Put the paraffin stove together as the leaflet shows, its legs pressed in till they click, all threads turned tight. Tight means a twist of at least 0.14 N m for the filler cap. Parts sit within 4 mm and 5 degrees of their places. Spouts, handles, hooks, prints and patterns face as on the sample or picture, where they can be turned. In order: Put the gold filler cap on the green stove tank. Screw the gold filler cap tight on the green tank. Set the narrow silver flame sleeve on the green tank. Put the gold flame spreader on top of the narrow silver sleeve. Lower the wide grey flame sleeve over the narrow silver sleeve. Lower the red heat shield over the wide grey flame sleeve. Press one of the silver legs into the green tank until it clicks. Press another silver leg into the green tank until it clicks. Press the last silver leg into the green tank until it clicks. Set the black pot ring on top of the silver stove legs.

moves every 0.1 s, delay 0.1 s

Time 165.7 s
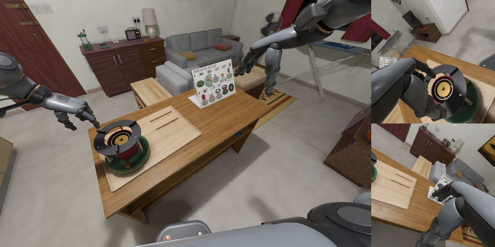C546 R545539333500600500463499593096t517487622i529606623m506607625r482607621e618538270 L400583327500600501404500474047t516497624i527411625m506456574r487460566e372525239

L505490480499492500500
L503497487499495500500
L501500494499497500500
hold
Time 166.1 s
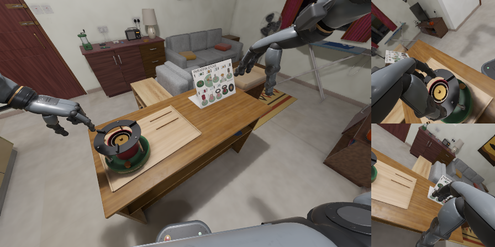C546 R545539333500600501463499593096t517487622i529606623m506607625r482607621e618538270 L402580319499600499407499463046t517497624i527411625m506456574r487460566e373522227

L500500500
hold
hold
hold
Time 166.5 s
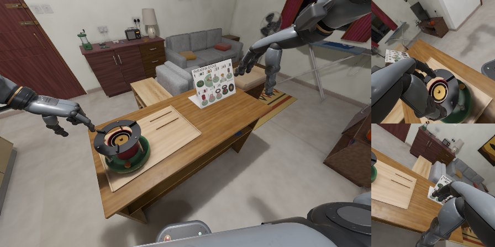C546 R545539333500600501463499593096t517487622i529606623m506607625r482607621e618538270 L402580319499600499407499463046t517497624i527411625m506456574r487460566e373522226

hold
hold
hold
hold
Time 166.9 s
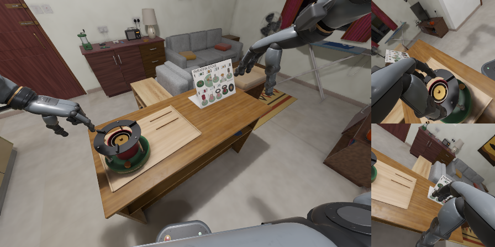C546 R545539333500600501463499593096t517487622i529606623m506607625r482607621e618538270 L402580319499600499407499463046t517497624i527411625m506456574r487460566e373522226

done
